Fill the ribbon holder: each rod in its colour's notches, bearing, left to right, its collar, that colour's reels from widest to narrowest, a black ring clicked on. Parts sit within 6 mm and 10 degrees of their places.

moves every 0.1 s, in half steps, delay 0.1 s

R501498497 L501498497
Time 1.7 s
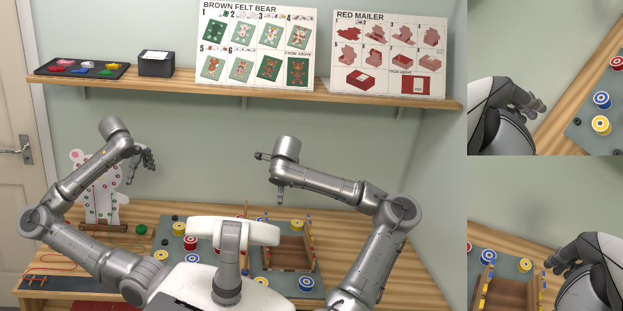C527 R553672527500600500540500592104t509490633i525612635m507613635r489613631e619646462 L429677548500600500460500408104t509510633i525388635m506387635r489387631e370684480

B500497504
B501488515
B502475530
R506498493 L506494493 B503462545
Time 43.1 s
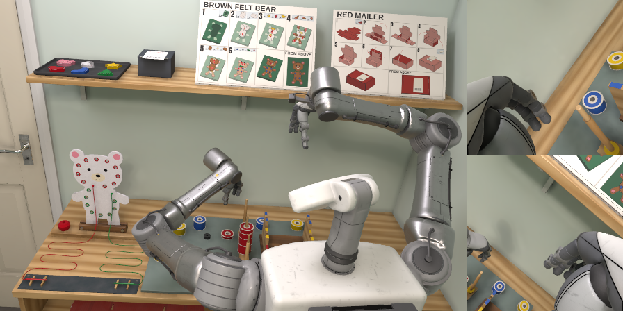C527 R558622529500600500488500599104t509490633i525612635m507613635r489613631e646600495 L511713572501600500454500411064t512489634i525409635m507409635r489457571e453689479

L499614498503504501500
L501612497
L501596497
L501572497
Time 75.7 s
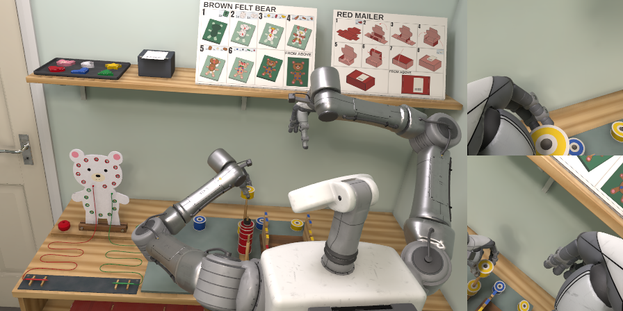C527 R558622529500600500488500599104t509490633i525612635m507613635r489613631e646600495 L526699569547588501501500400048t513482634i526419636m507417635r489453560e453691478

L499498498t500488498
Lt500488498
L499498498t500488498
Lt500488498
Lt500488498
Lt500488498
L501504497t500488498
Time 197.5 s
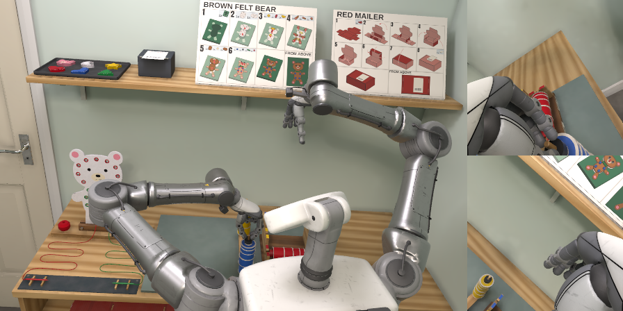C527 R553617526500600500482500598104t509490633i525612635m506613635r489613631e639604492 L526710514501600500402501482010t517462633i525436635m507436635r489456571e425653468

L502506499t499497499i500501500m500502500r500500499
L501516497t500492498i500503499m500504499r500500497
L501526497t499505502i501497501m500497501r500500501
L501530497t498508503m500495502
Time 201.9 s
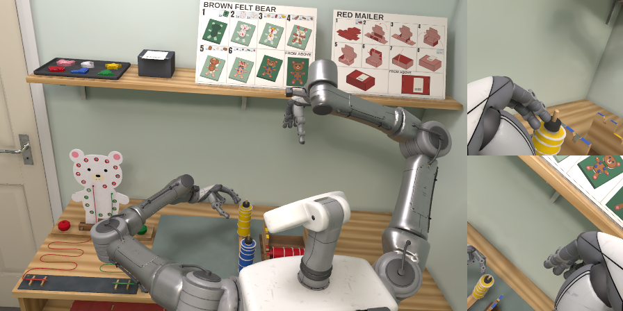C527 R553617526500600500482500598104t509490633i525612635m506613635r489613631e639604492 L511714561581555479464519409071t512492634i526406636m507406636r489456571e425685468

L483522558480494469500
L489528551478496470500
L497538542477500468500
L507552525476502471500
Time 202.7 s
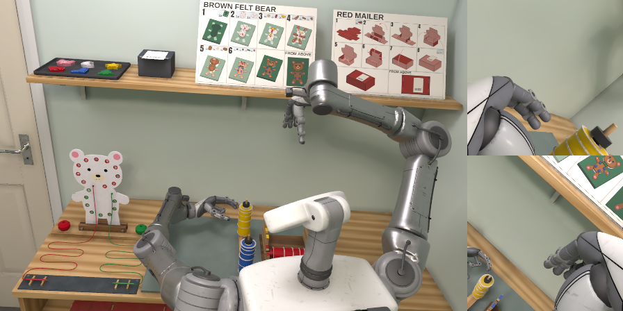C527 R553617526500600500482500598104t509490633i525612635m506613635r489613631e639604492 L512730575594510469468502405071t512492634i526406636m507406636r489456571e453705481

L509512495
hold
L500496496
hold
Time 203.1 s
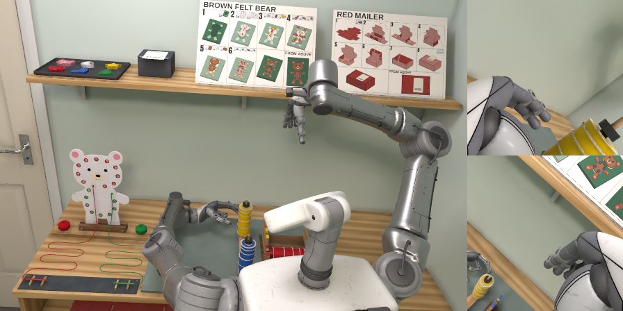C527 R553617526500600500482500598104t509490633i525612635m506613635r489613631e639604492 L514733574594506467467500406071t512492634i526406636m507406636r489456571e459707483

hold
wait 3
L500494494
hold
hold
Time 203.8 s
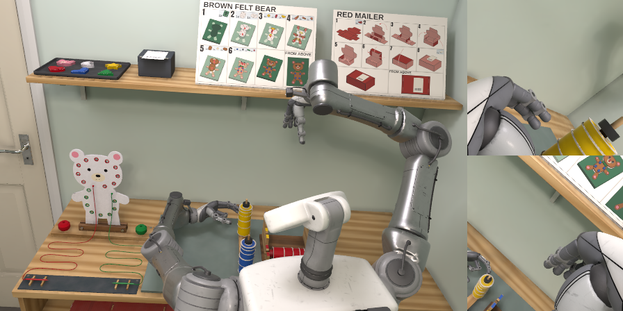C527 R554617526500600500482500598104t509490633i525612635m506613635r489613631e639604492 L514733574594507467467500406071t512492634i526406636m507406636r489456571e458707483

hold
L517498489
L534500483
L543502479
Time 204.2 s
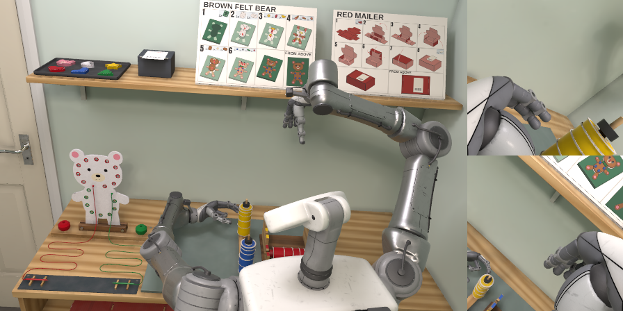C527 R553617526500600500482500598104t509490633i525612635m506613635r489613631e639604492 L515733574594507467467500406071t512492634i526406636m507406636r489456571e457708482

L544500481t500497501i500501500m500502500
L540500483t501494501i500504500m500505500
L535498485t501491500i500507500m500509500
L522500490t502490500i500510500m500510500
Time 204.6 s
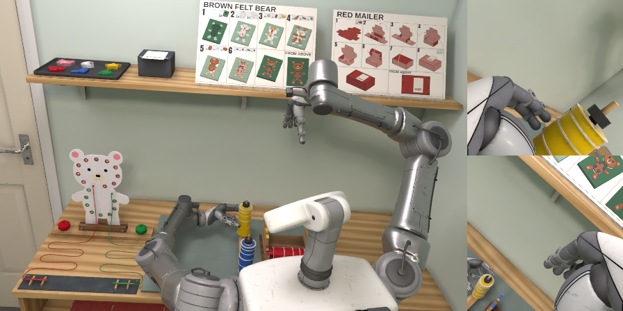C527 R553617526500600500482500598104t509490633i525612635m506613635r489613631e639604492 L523734570594507467467500406066t512490634i526407636m507408636r489456571e455712479

Lt501491500i500511500
Lt500497500i500505500m500506500
Lt500498499i500500499m500503499
Lt501489498i499503499m500506498r500500498
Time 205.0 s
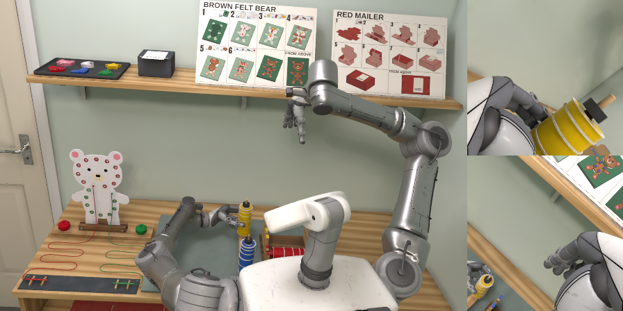C527 R554617526500600500482500598104t509490633i525612635m506613635r489613631e639604492 L526734569594507467467500406050t513482635i526417636m507416636r489456571e454713478

Lt501480496i499507499m500509497r500500497
Lt501479496i499509499m500511497r500500497
Lt501478496i499510499m499513497r500500497
Lt501479496m499514497r500500497
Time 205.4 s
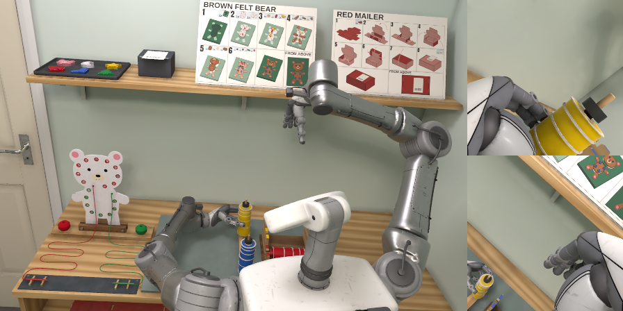C527 R554617526500600500482500598104t509490633i525612635m506613635r489613631e639604492 L526734569594507467467500406047t514480634i526418635m507417635r489456568e454713478

Lt501479496r500500497
Lt501479496r500499497
L499498498t501479495r500499497
Lt501479495r500499497
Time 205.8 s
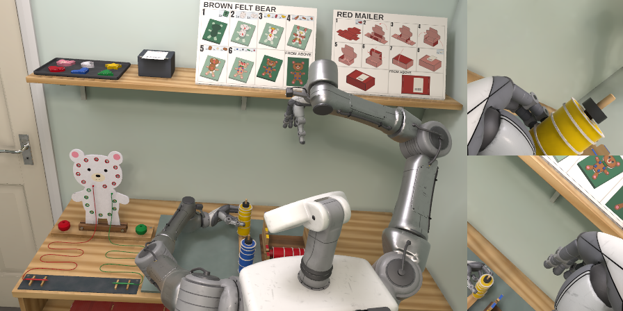C527 R554617526500600500482500598104t509490633i525612635m506613635r489613631e639604492 L526734569594507467467500406046t514480634i526419635m506417636r489456564e454713478

Lt501479495
Lt501479496r500499498
Lt501479496
L499488498t501479496r500498499
L499470498t501479496
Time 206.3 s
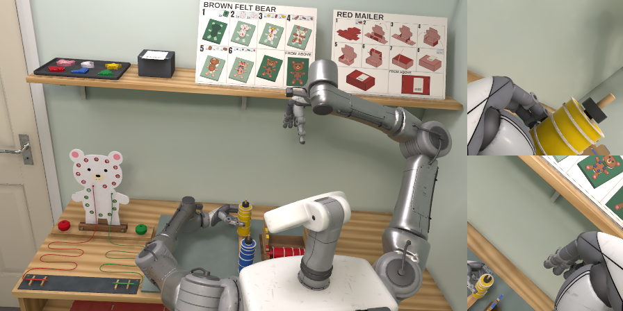C527 R554617526500600500482500598104t509490633i525612635m506613635r489613631e639604492 L526734569594507467467500406046t514480634i526419635m506417636r489454561e454713478

L501450497500502504500t501479496
L503438497502506510500t500479496
L501436497503510520500t500478496
L504442499505514530500t500478496
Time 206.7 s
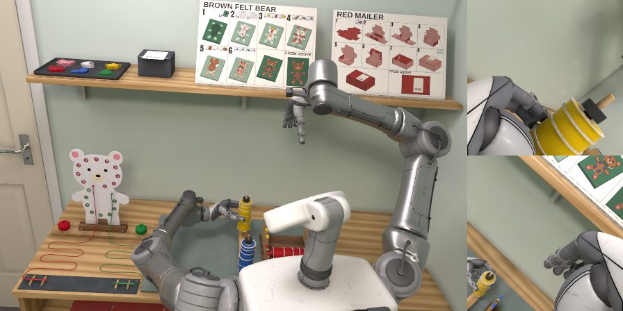C527 R553617526500600500482500598104t509490633i525612635m506613635r489613631e639604492 L526726569593510466466499406046t514481634i525419635m506418636r489453560e451709478

L509450496507516536500t500478495
L517458494508514538500t500478495
L524466489510512537500t500478495
L529470487510510537500t500479495
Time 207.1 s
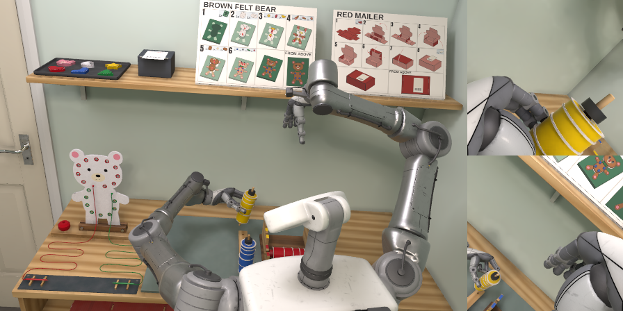C527 R554617526500600500482500598104t509490633i525612635m506613635r489613631e639604492 L527718569585532458457494410046t514480634i525419635m506418636r489453560e449695483

L537474484512508538500t500479495
L545476479513506540500t500479496
L551478476512504538500t500479496
L556480472514502537500t500479496
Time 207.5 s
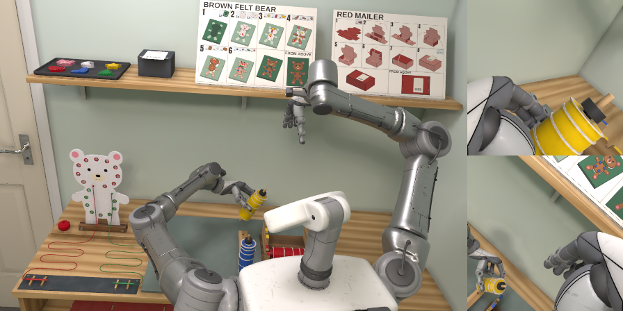C527 R553617526500600500482500598104t509490633i525612635m506613635r489613631e639604492 L534714566570557456454489412046t514480634i525419635m506418636r489453560e448682486

L556484472514498537500t499479496
L552486474515496539500t499479496
L549488477514494537500t499478495
L549488477514492537500t499478495
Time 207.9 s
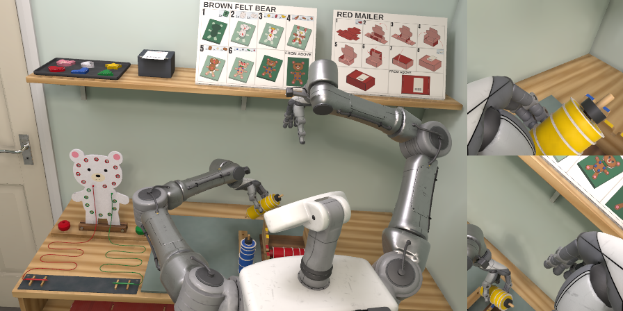C527 R554617526500600500482500598104t509490633i525612635m506613635r489613631e639604492 L544712561552577463458485410046t513481634i525419635m506418636r489453560e450668488

L550488475512488536500t499478495
L554488473512486536500t499479496e558432517
L560488471512486536500t499479496
L567488468512484536500t499479496
